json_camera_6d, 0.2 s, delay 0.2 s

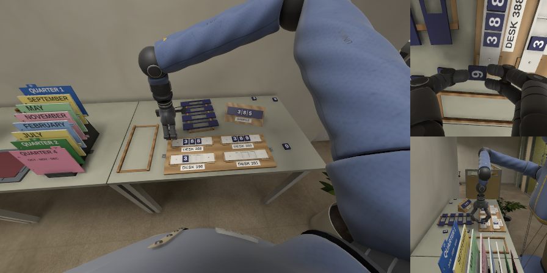R -169 -19 716, -1 64 77, 9 76 -64, 29, tips 0 -29 159, 15 23 160, -15 23 160. Base. Head 1 50. Camera 607, 0 -64 -76
{"arm": {"position": [-0.169, -0.019, 0.716], "rotation": [0.996, -0.064, 0.065, 0.091, 0.764, -0.638], "gripper": 0.029, "thumb": [0.000, -0.029, 0.159], "index": [0.015, 0.023, 0.160], "middle": [-0.015, 0.023, 0.160]}, "base": [0.000, 0.000, 0.000], "head": [0.011, 0.866]}

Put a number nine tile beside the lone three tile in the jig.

{"arm": {"position": [-0.105, 0.043, 0.676], "rotation": [0.997, -0.060, 0.051, 0.079, 0.759, -0.646], "gripper": 0.014, "thumb": [0.000, -0.023, 0.157], "index": [0.015, 0.020, 0.158], "middle": [-0.015, 0.017, 0.159]}, "base": [0.000, 0.000, 0.000], "head": [0.010, 0.866]}
